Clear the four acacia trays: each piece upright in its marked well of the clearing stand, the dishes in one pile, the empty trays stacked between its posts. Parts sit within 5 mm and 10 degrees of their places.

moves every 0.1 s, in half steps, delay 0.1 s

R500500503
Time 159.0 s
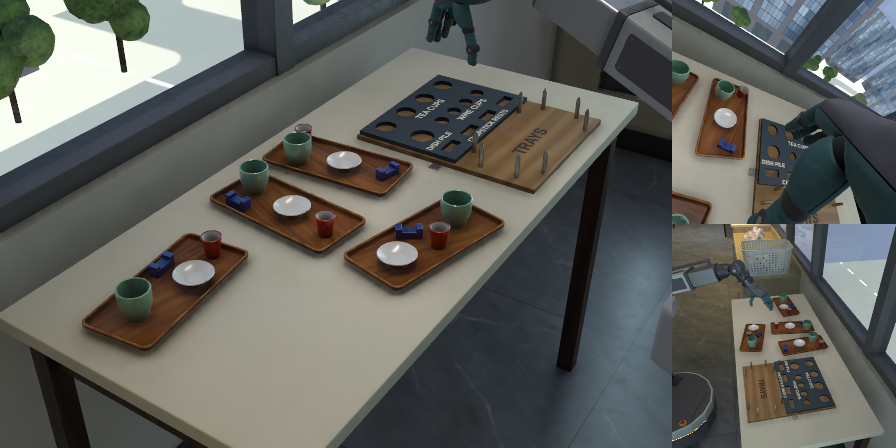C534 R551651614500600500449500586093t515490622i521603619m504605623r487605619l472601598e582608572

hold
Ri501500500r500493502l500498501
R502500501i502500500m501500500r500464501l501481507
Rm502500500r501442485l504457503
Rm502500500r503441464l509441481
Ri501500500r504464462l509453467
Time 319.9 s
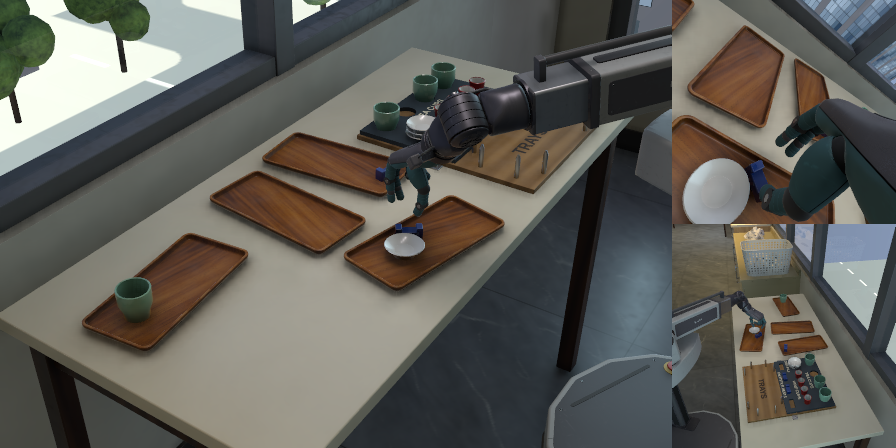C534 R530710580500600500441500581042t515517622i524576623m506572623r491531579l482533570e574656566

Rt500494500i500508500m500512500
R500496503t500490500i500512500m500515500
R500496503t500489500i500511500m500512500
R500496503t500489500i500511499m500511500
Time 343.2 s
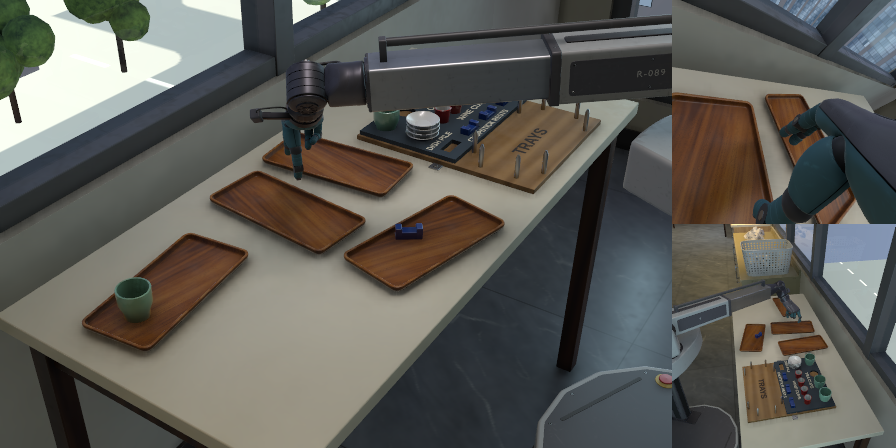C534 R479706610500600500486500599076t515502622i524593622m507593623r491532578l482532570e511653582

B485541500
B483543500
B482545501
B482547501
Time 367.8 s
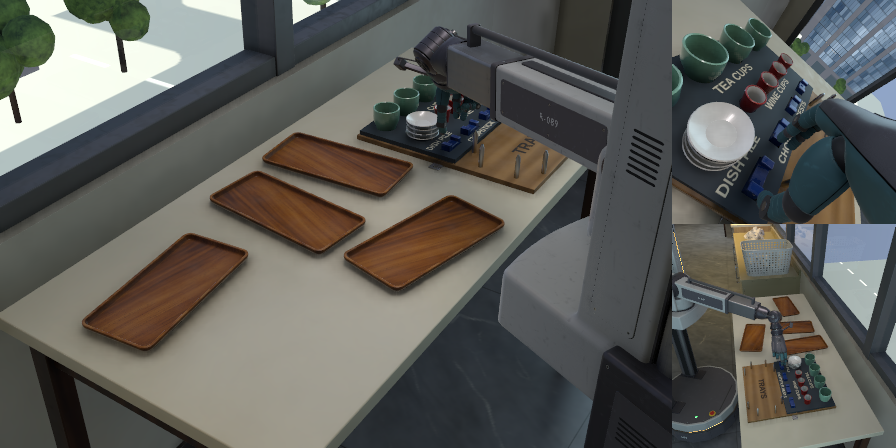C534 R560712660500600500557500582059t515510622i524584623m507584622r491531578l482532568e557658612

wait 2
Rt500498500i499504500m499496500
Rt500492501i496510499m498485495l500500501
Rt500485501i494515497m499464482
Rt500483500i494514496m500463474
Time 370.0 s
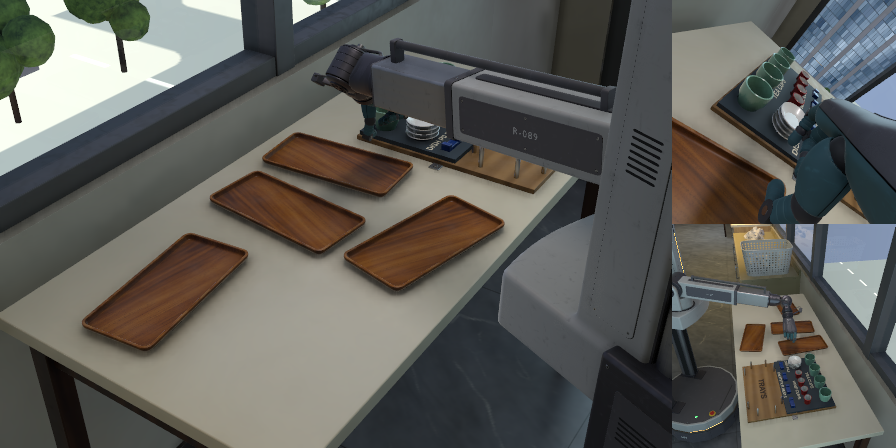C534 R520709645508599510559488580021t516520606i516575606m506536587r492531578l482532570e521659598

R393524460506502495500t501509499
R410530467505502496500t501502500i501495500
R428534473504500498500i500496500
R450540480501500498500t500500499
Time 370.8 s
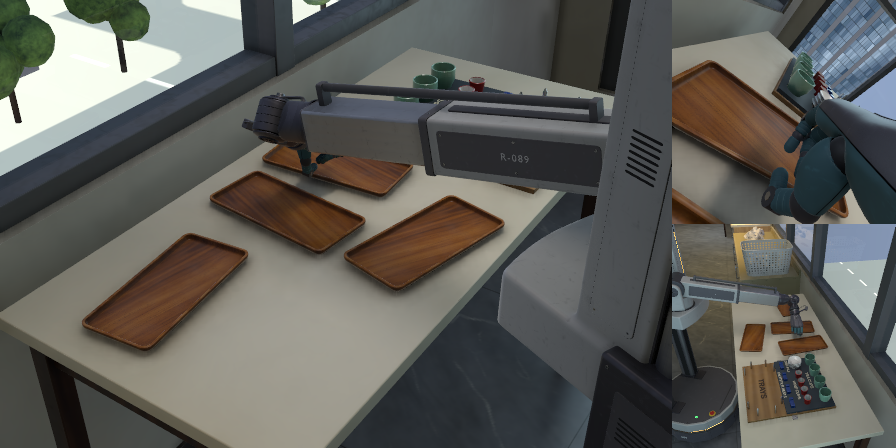C534 R492723634513598517559479578006t518529604i518564605m506536587r492531578l482532570e491674586

Rm500501500
Ri499502501
hold
Rr501500499
R500508503
R500514500r500500499
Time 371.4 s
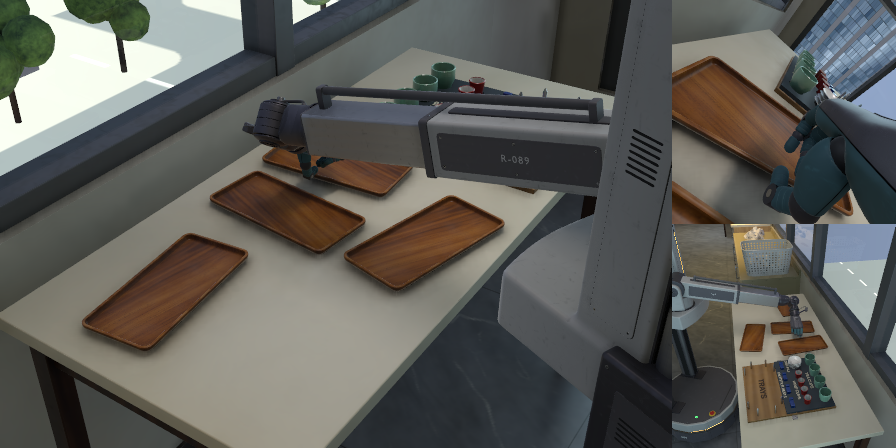C534 R492725634512598516559479578005t518531604i518565605m506537586r491531579l482532571e491675586

R500520500
R500520500
R499518502
R500516500t500502500i500498500
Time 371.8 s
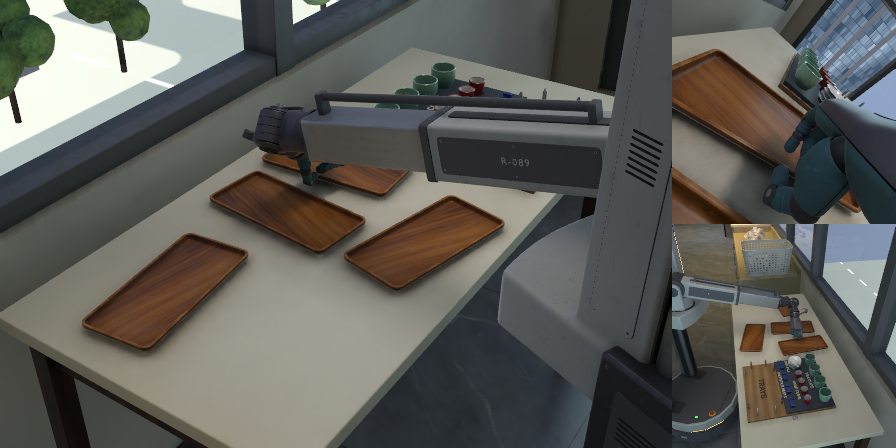C534 R492729634512598516559479578005t518531604i518565605m506537586r491531578l482532571e491679586

R502512501t500505500i501495499
R502508501
R502506501i501495499
R502504501i501495499
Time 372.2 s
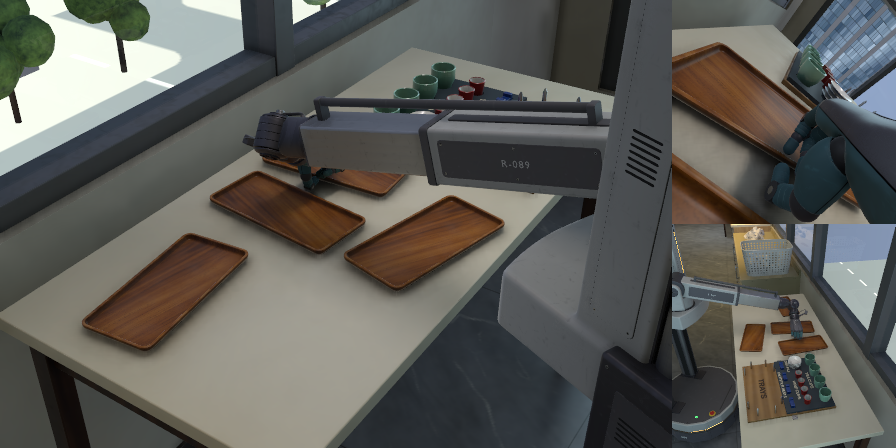C534 R492731633512598516559479578000t518535604i519561604m506537586r491531578l481532571e491681586

R500502503t500501500i501495499
R500504503t500502500i500501500
Rt500503500i499502500
R502504501t500504500
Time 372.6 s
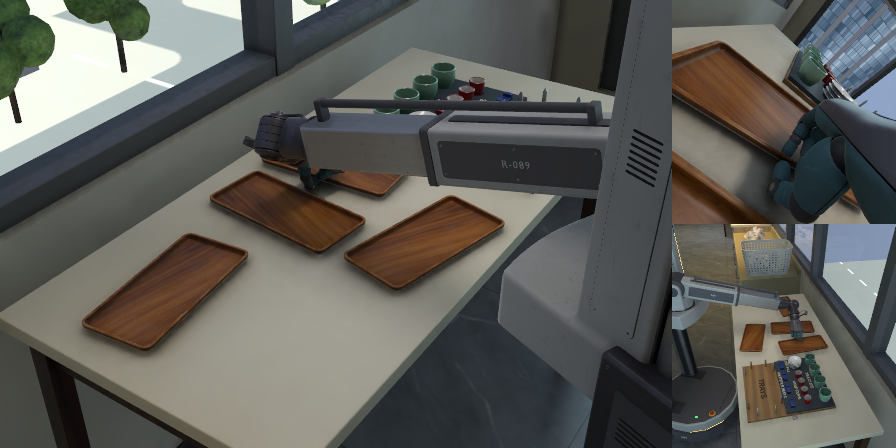C534 R492732634512598516559479578000t518537604i520557603m506537586r491531578l481532571e491682586

R502504501
hold
Rt501506495i501493497m500499498r500499498l501500499
Rt502514489i503486491m500498496r500499496l502499496
Rt503519484i504481486m500498496
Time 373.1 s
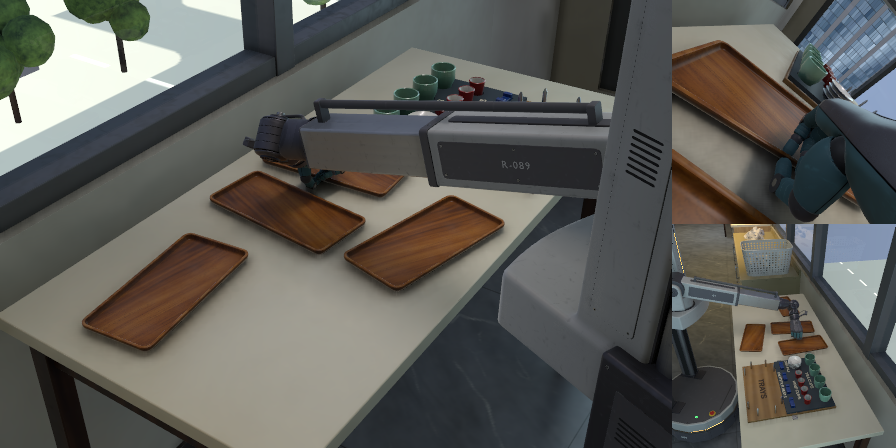C534 R492732634512598516559479578000t518541603i520556601m506535584r491531576l482531568e491682586

Ri504483488m500498496r500499496l502499496
R499500502500500500500t503519485i504483488m500498496r500499496l502500496
R499496502504500498500m500499496r500499496l501500496
R499492502508500493500m500499496r500499496l501499496
R502486501513502490500i504483487m500499496r500499496l501499496
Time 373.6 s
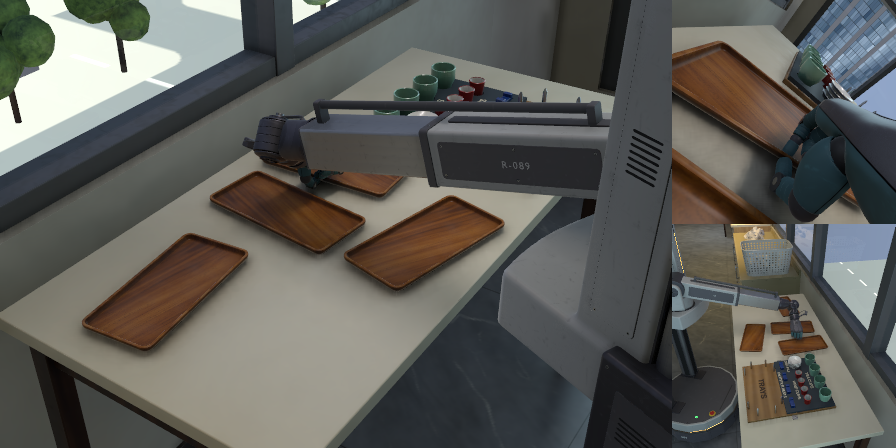C534 R491732634514597519559477577000t518541603i519556602m507534579r491530572l483531563e490683585

R502480501516502489500m500499496r500499496
R502472501518500486500m500499496r500499496
R502466501519500484500m500499496r500500496l500501499
R503454502513500490500
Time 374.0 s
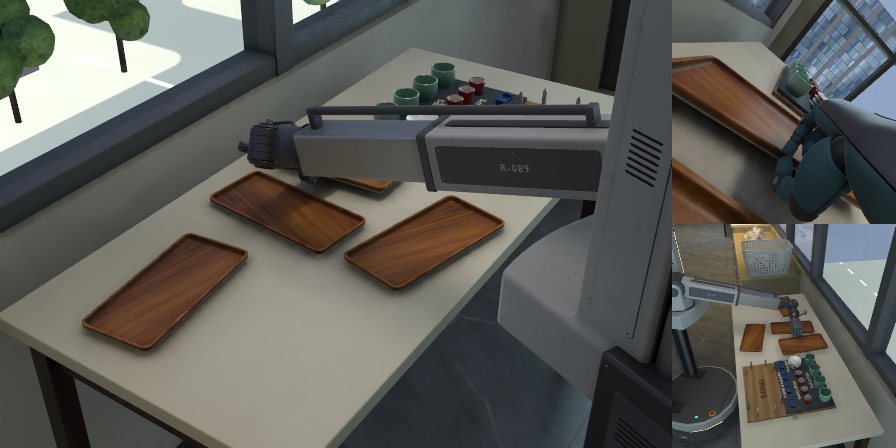C534 R492728634521594528557465574000t518542603i519556603m507532575r492528569l484530559e487683583

R509442504505498496500i504481484m500500497r500500496l500501499
R523434510501494498500
R537434518500490500500
R557440528500484500500
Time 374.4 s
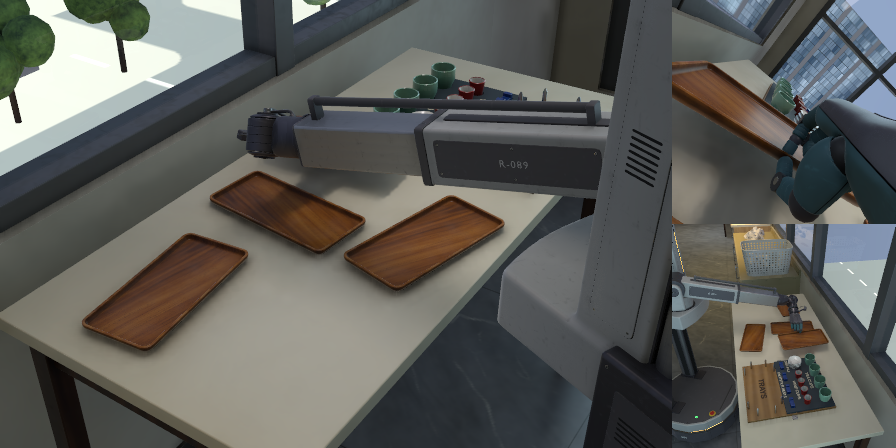C534 R495715635525591534553458574000t517542603i520556603m507532571r492528565l483531557e492673581

R576448535502478501500
R593456539503472500500
R603468539501468498500
R606478539501464498500
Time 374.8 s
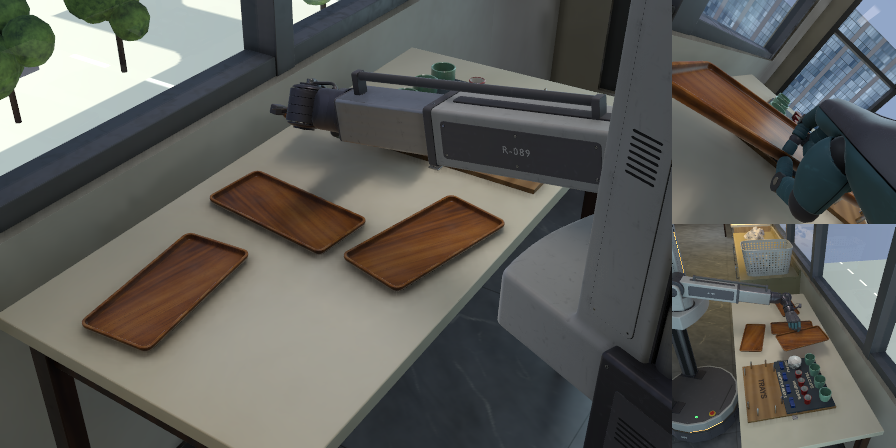C534 R509705642519591537542459581000t518542603i520556603m507532570r492528565l483531557e509666583

R602486537502464501500
R600492533502464501500
R599496531503464500500
R597498527503464500500
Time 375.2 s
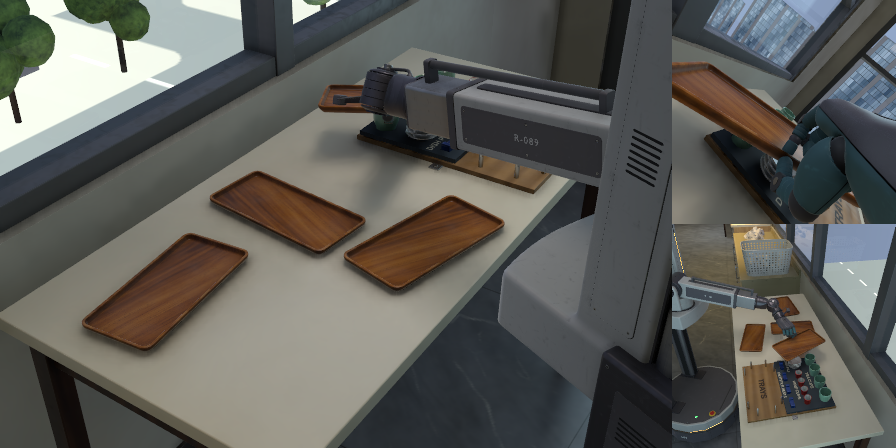C534 R530702650509591540519459589000t518542603i520556603m507532570r492528565l483531557e539662585

R596502525500464500500t503518486m500500499r500501497
R593502522500466500500
R592502521502466501500
R582500517502470501500
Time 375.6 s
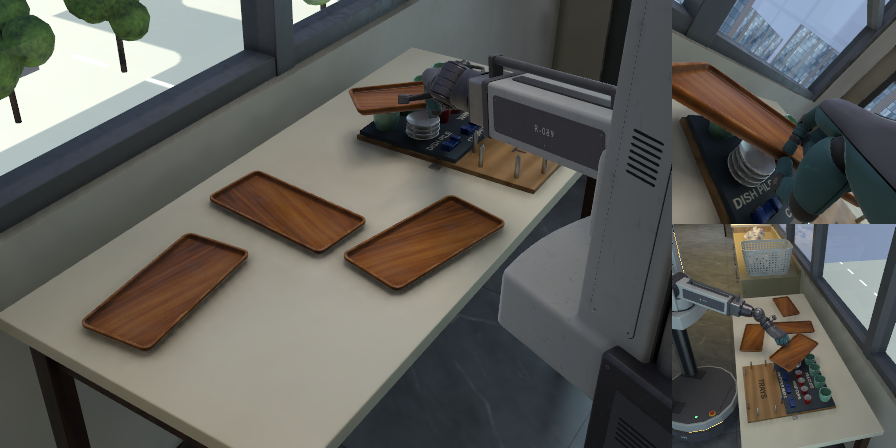C534 R552702655497591541492459591000t517542603i520556603m507532570r492529564l483531557e572662588

R570498513502474501500
R564500511500476500500
R566502512501476498500
R567502510503474500500
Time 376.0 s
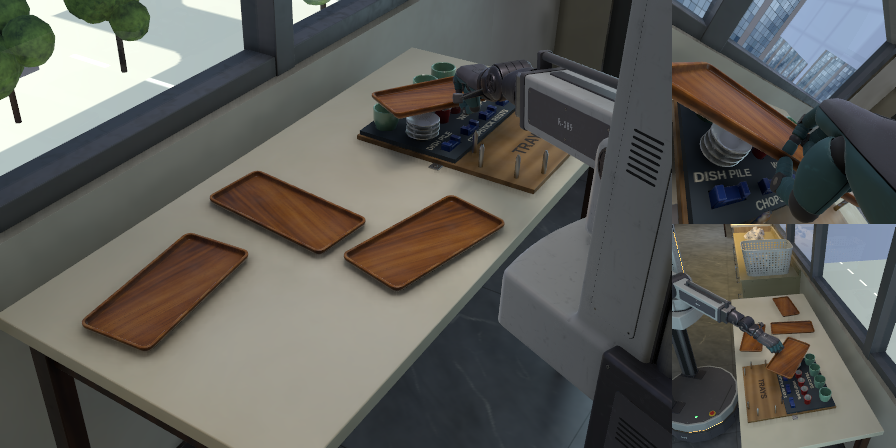C534 R566702658489591540477459588000t517542603i520556603m507532570r492529564l483531557e586662590

R571502508502472501500
R583502509502470501500t504518487i505481483
R596502509502466501500
R602504507502464501500
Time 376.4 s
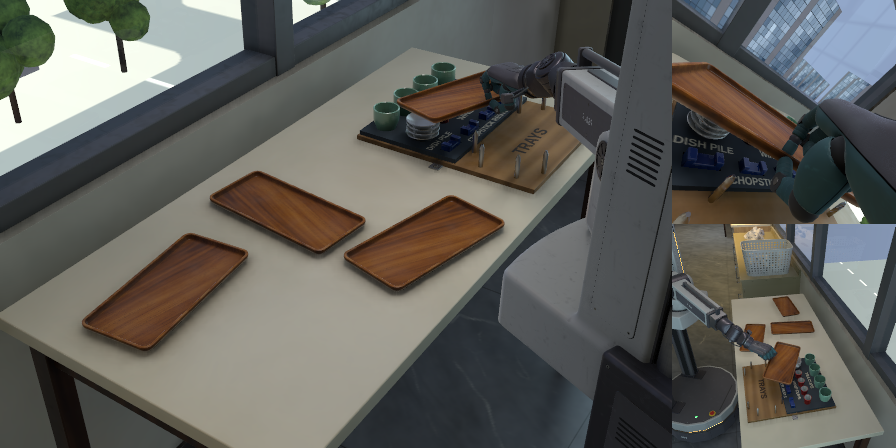C534 R582703659482591537460458582000t518541603i520556603m507532570r492529564l483531557e605663595

R604506505500464500500
R600510503500468500500
R592514501500472500500
R576518502498476499500
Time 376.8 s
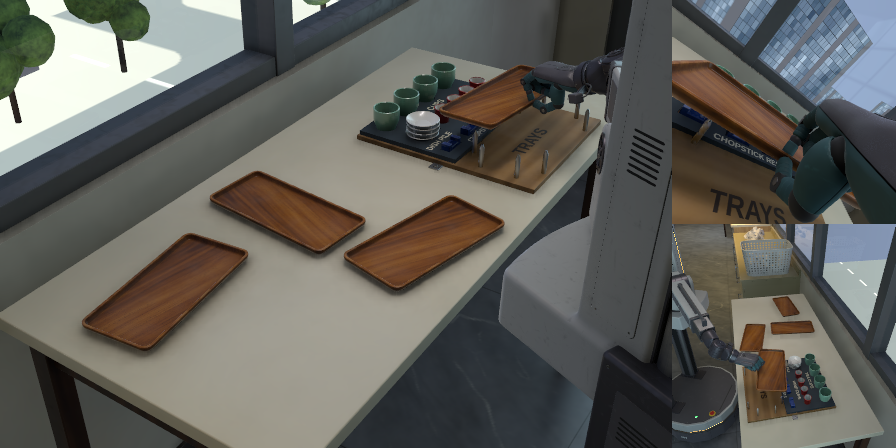C534 R606704660471590532440457567000t518541603i519556603m507532570r492529564l483531557e636666605

R557520500498482499500
R533524500498490499500
R516522499500496500500
R504512501500498500500
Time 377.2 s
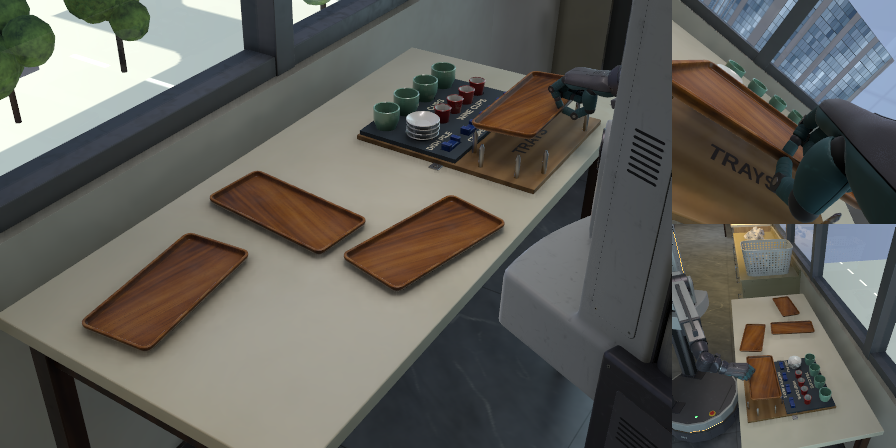C534 R617709660468591528432458560000t518541603i519556603m507532570r492529564l483531557e646670609

hold
R499498502
hold
hold
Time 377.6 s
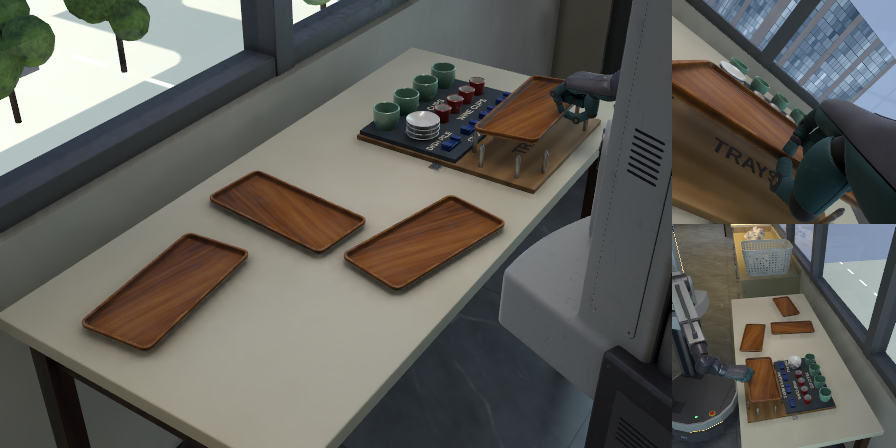C534 R617710660468591528432458560000t518541603i519556603m507532570r492529564l483531557e646670609

hold
R497498500
R496498499
hold
hold
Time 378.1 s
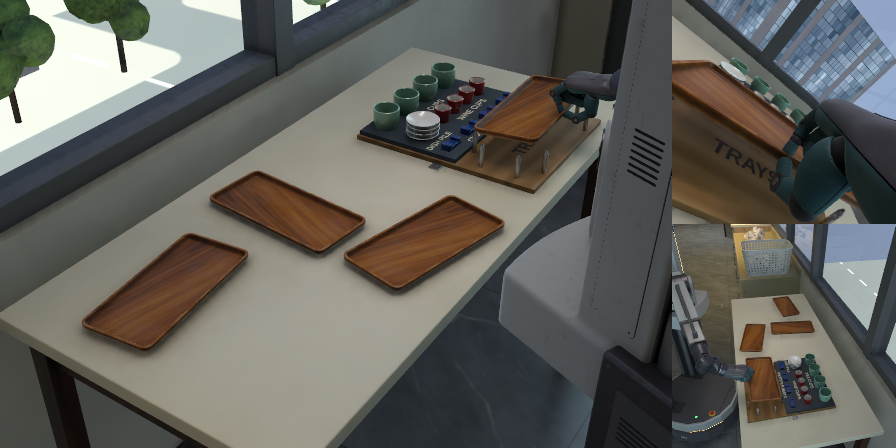C534 R617710659468591528432458560000t518541603i519556603m507532570r492529564l483531557e646670609

R499506502
R498512503
R498522503
R499530502
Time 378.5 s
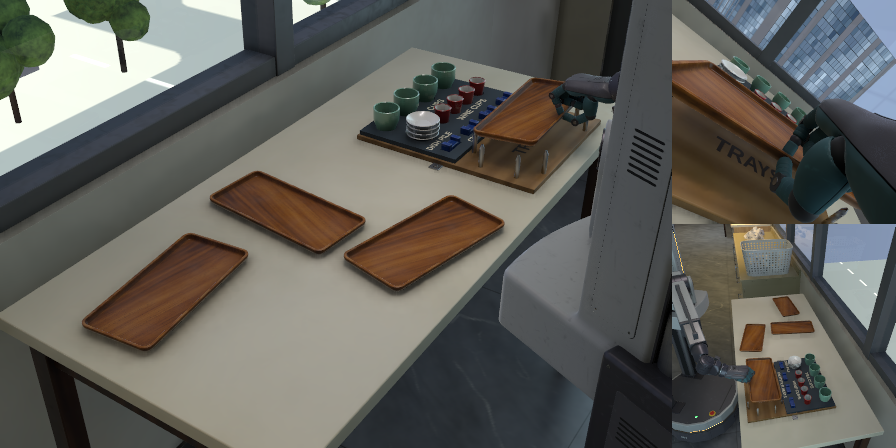C534 R617712660468591528432458560000t518541603i519556603m507532570r492529564l483531557e646672609

R498530499t504518488i505482482
R498524499
R499522502
R499524502
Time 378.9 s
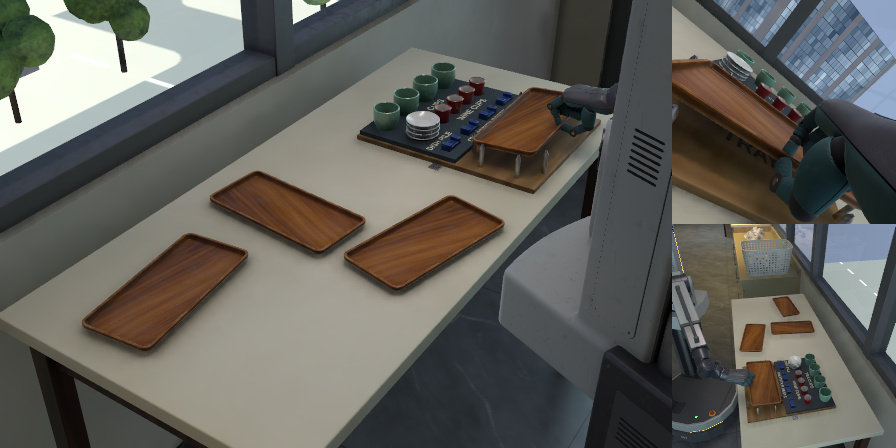C534 R617718660468591528432458560000t518541603i519555603m507532570r492529564l483531557e646676609

R500522500
R500522500
R499522502
R499522502498500499500
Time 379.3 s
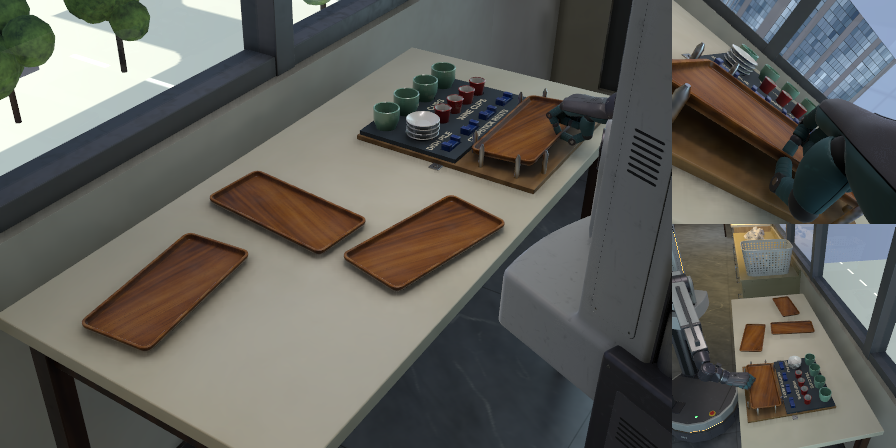C534 R617724660468591528432458560000t518541603i519555603m507532570r492529564l483531557e646682610

R499518502493500492500
R499512502488500486500
R497508500485500484500
R497506500485500484500
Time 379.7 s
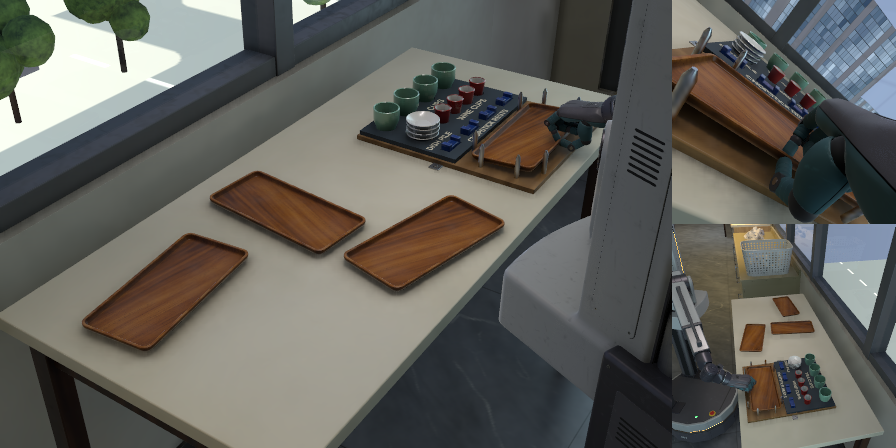C534 R617727660475594522429466562000t518541603i520555602m507532570r492529564l483531557e644681611

R499506502488500486500
R499504502491502488500
hold
R499500502497500498500
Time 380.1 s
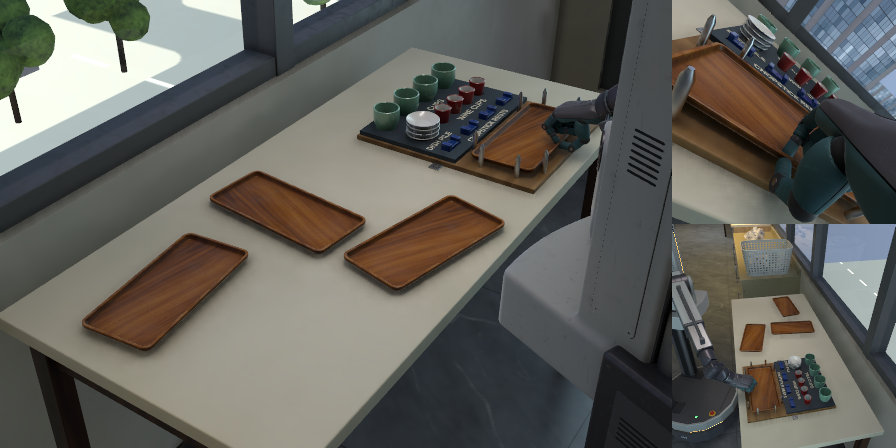C534 R617728659484598514427478565000t518541604i520555601m507532570r492529564l483531557e641678614

hold
Ri504483485
Rt502515491i503487489r500500499
Rt501505497i501495497l501500500
R497500500t500499500i500501500r499500500l499500500
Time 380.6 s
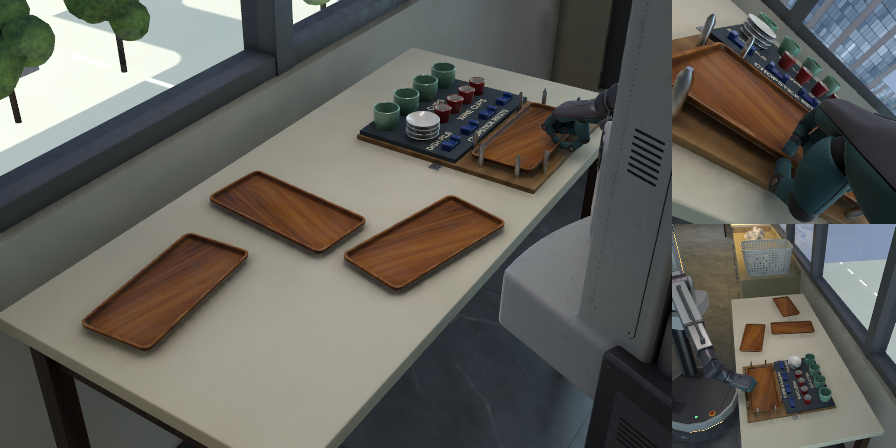C534 R617728659484598514427479565000t518540604i520555601m507532570r492529564l483531556e641678614

Rr499500500l500500501
Rt500499500i500501500r500500499l500500501
R499496502r501500500l501500500
R499492502t500498499i499503500
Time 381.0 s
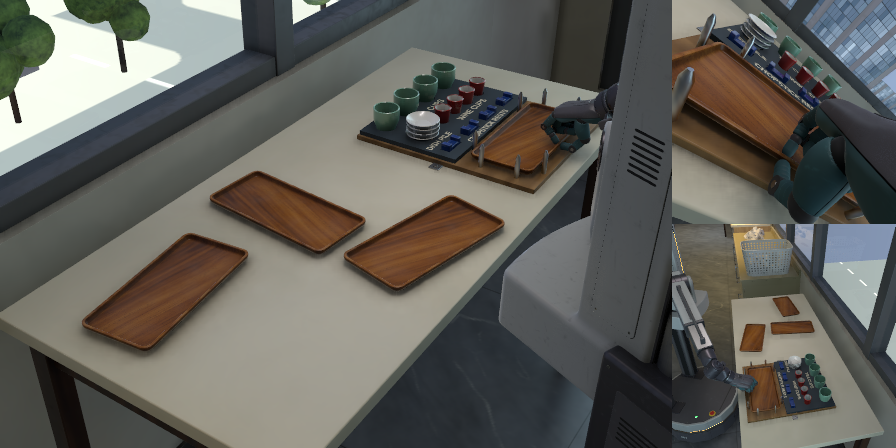C534 R617728659484598514427479565000t518538605i520556602m507532570r492529564l482531557e641678614

R500484500t500494500i498507502m500501505r500500503l500500502
R497474500t500498499i499502501m500501504r499501505l500501505
R488462499500502500500t500497500i500503502m500502510r499501505l500500506
R474456495500506500500t499497500i499503502m500501506l500501509
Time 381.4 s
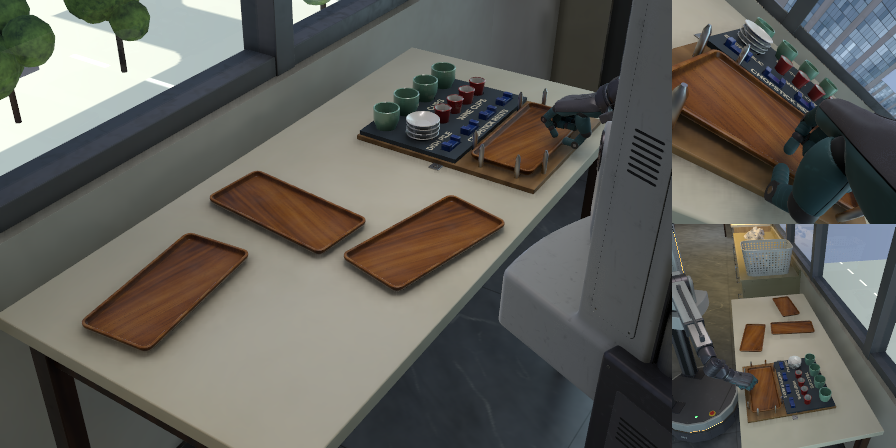C534 R617724659484598514427479565000t518534604i519561603m507533574r492529568l482531560e641675614

R450460490500512500500i499504501m500500507r500501503l500500505
R427468488500518500500t500498500m500501506r500501503
R402474481500526500500i500501500r500501503l500501502
R384480475500532500500r499501503l500501502
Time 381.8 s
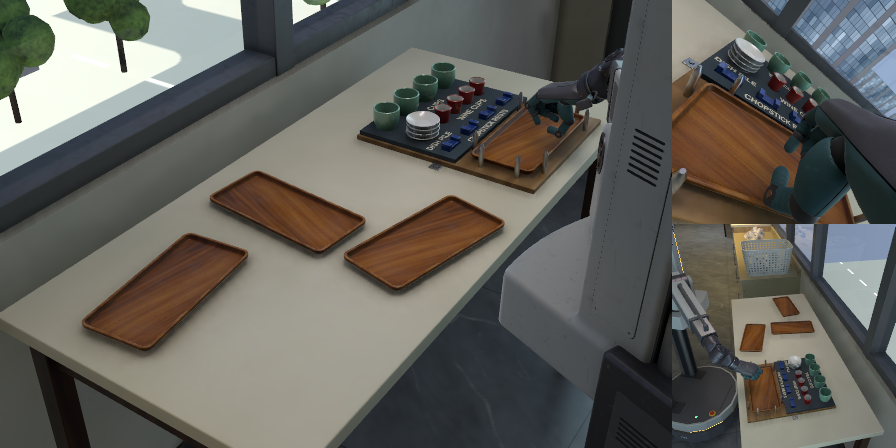C534 R605716657486598515434479573004t517531604i518565605m507534583r492531573l482531565e630667609

R374484468501534498500m499501502r499501503l500501502
R372488467501536498500m499501502l500501502
R372492464502540501500m500501502r500500502
R370494463500542503500m500501502l500500502
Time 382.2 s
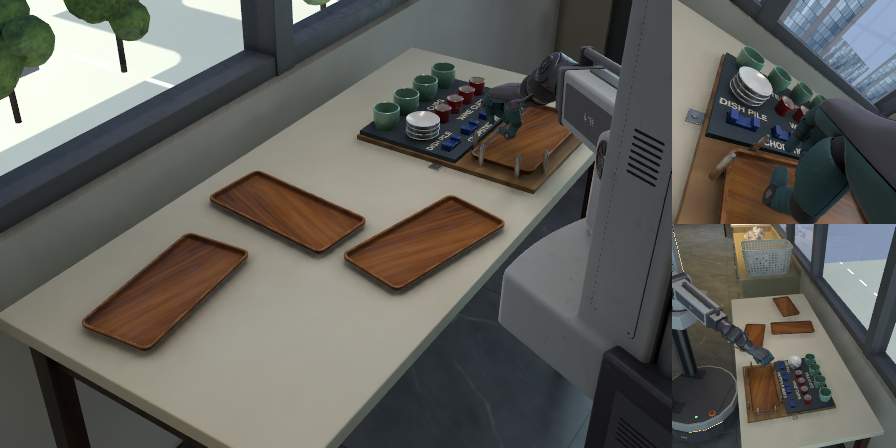C534 R578712650492598518455480587005t518530604i518565605m506535585r491532577l482533568e604663596

R373496460499540502500m500501501
R377498458500540500500l501500502
R380498457502542501500
R379498455502544501500
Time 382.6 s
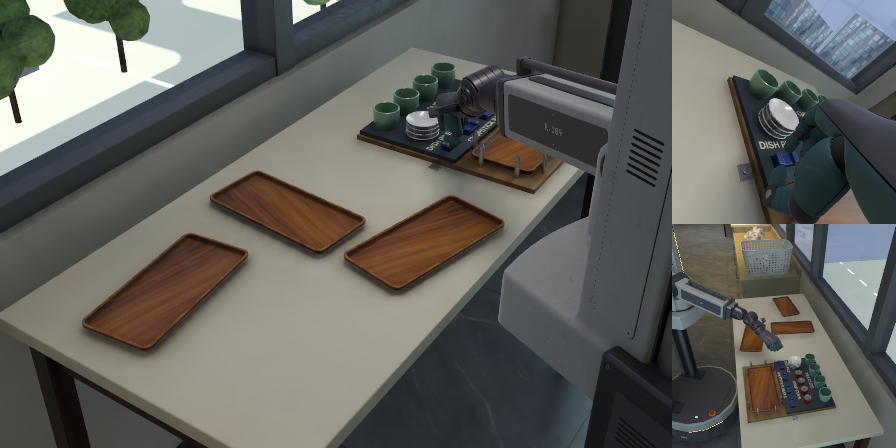C534 R551712641497598520483480596005t518530604i518565605m506536587r491532578l482532570e574663584

R379498452502544501500l500500501
R380500447502544501500
R381502446499542502500
R383504443499542502500
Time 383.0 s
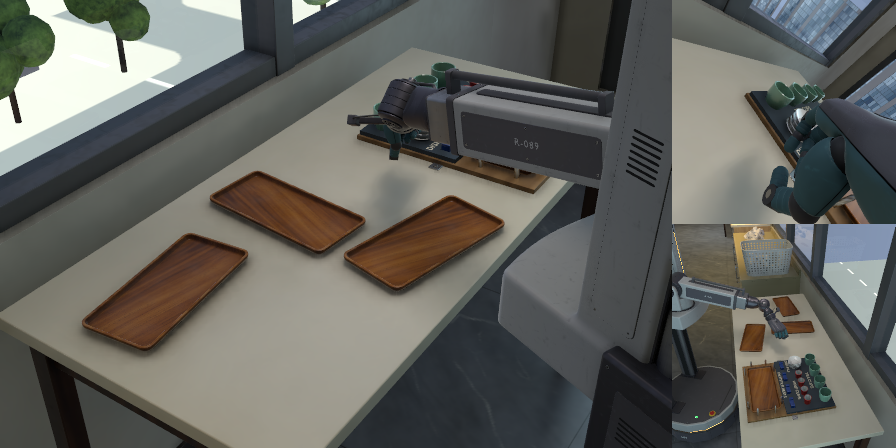C534 R525712629504598521514478597005t518530604i518565605m506536587r491532578l482532570e543663574

R384504441499540502500
R387506438497540500500
R388508436497538500500
R387512433497538500500
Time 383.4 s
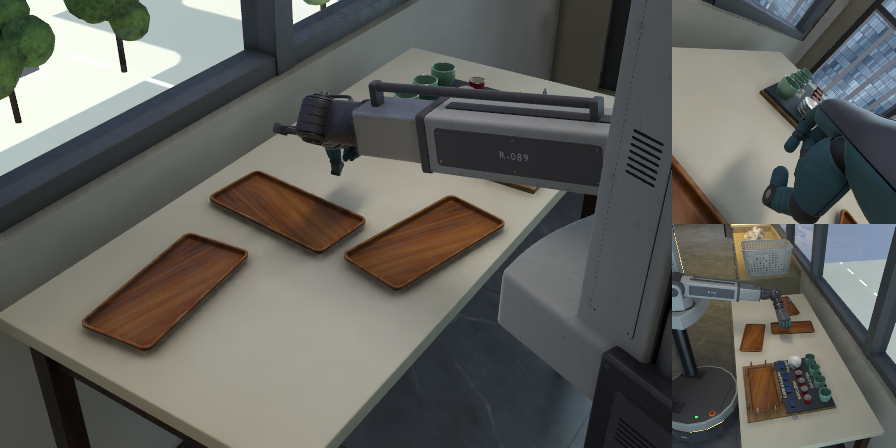C534 R501712616509598520542478588005t518530604i518565605m506536587r491532578l482532570e512664566

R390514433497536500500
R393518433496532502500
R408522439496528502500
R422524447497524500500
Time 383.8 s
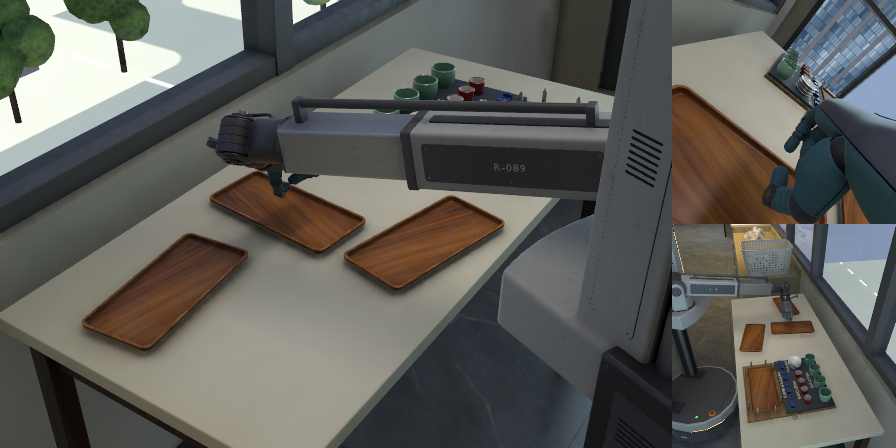C534 R475716599514598517564478573005t518530604i518565605m506536587r491532578l482532570e475668557

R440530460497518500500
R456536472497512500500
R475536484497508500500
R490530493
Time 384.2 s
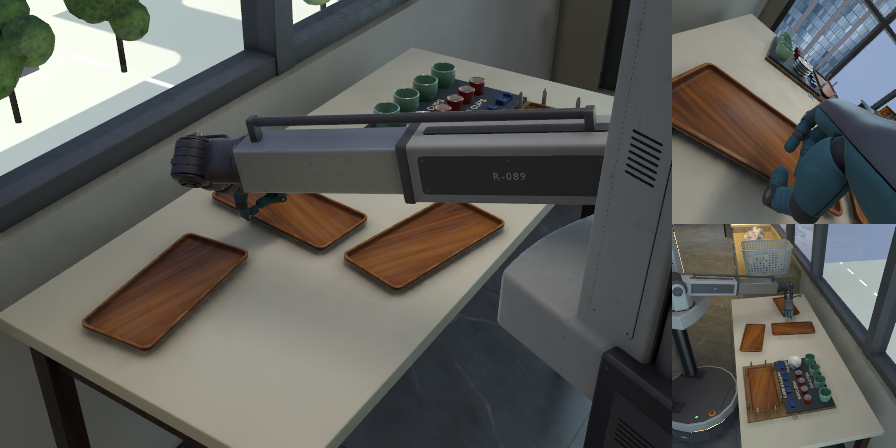C534 R465722592516598516571478567005t518530604i518565605m506536587r491532578l482532570e464673553

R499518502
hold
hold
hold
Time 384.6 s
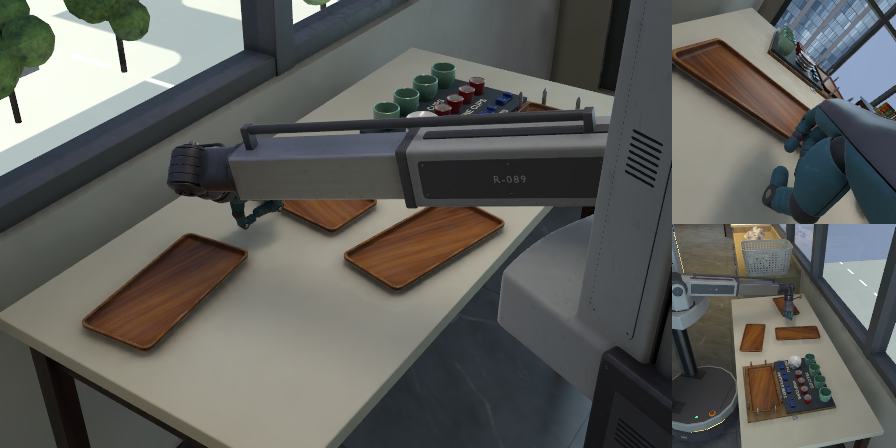C534 R464725591516598515572479566005t518530604i518565605m506536587r491532578l482532570e462676553

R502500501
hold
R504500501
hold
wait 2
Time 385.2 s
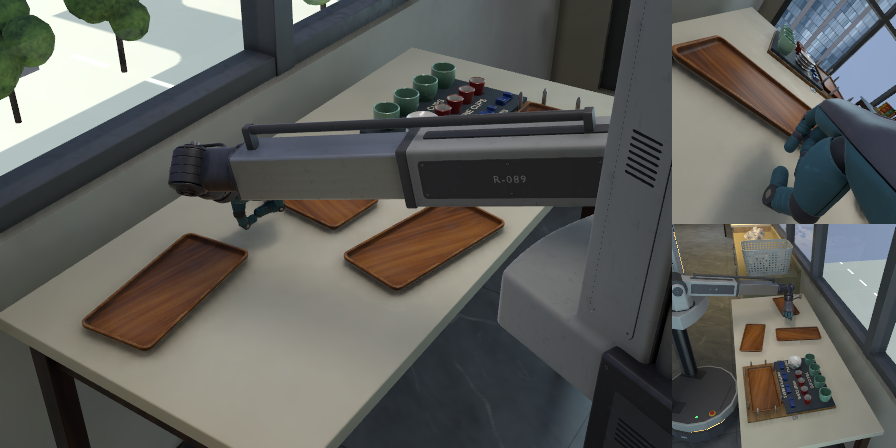C534 R465725591516598514572479566005t518530604i518565605m506536587r491532578l482532570e462676553

R503488510
R507476518
R514474535
R519480554
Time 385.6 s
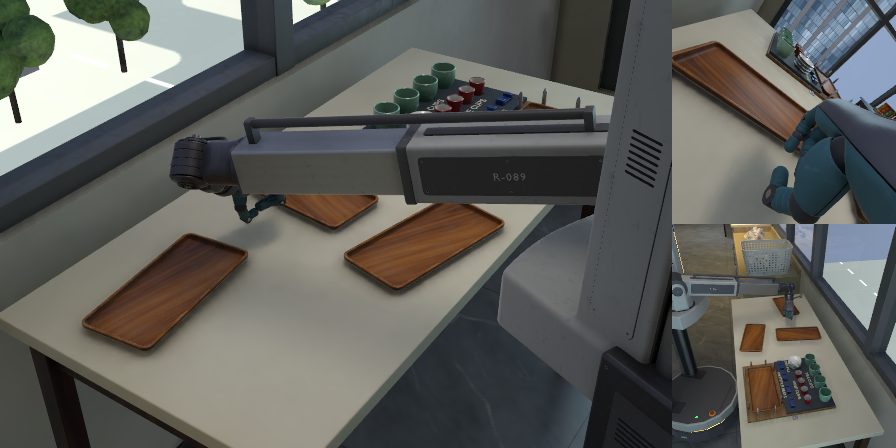C534 R466722593516598514572479566005t518530604i518565605m506536587r491532578l482532570e463674555

R524490568
R526500572
R522512561
R517520548
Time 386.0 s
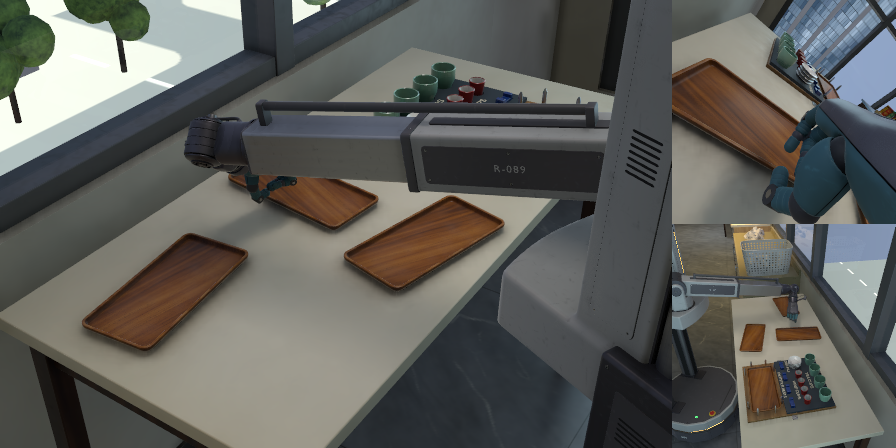C534 R471721607516598514572479566005t518530604i518565605m506536587r491532578l482532570e467672566

R511524528
R505522514
R502514504
hold
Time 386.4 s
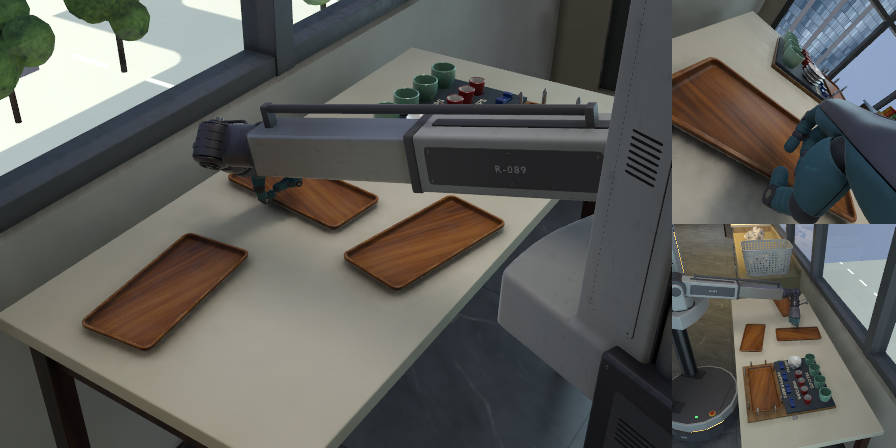C534 R472726612516598514572479566005t518530604i518565605m506536587r491532578l482532570e468677572

hold
hold
R500508500499502502500
R498514499
R497518500
